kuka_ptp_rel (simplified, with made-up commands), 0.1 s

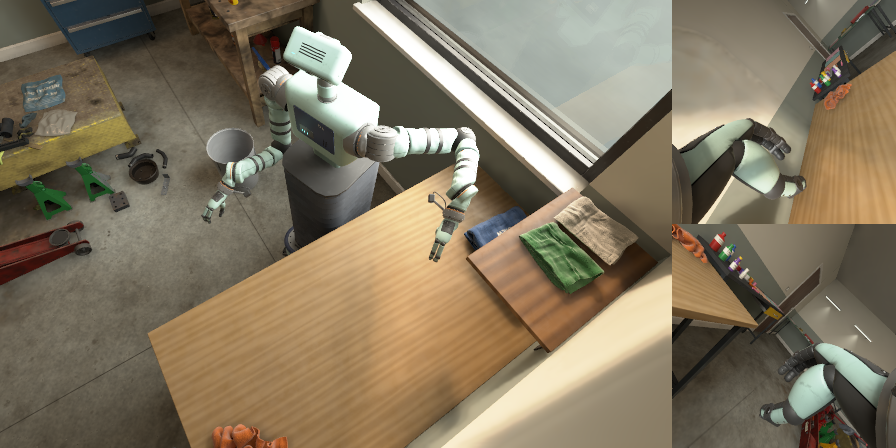R joints 6 -4 -6 115 8 -68 25, 492 -168 102, 38 0 -92, 92 0 38, 43, tips 13 12 105, 18 67 105, 3 67 105. L joints -66 44 78 128 105 -53 13, 177 584 338, 36 12 -93, -88 -30 -38, 34, tips 13 -16 104, 18 -62 105, 4 -62 105. Torso joints 303. Base. Camera 737 630 1342, -38 -30 -88, -65 76 3

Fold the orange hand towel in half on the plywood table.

R: PTP_REL {A1 -0.11, A2 -0.01, A3 -0.04, A4 0.16, A5 0.00, A6 -0.02, A7 -0.01}
L: PTP_REL {A1 -0.01, A2 -0.15, A3 0.07, A4 0.02, A5 0.16, A6 -0.03, A7 -0.16}
L: GRIP(33.9)
SET_base({forward 28.2, left -9.5, turn_left -0.26})
